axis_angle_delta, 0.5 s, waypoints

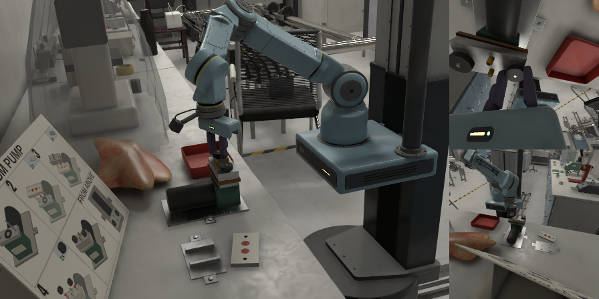R 543 265 120, 0 -1 -100, 47 -88 1, 28. Camera 754 1292 570, -21 -89 -40, -96 26 -8

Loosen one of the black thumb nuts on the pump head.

position: 0.0 -0.1 0.1; rotation: 0.97 0.00 0.23 0.5; gripper: 4.0
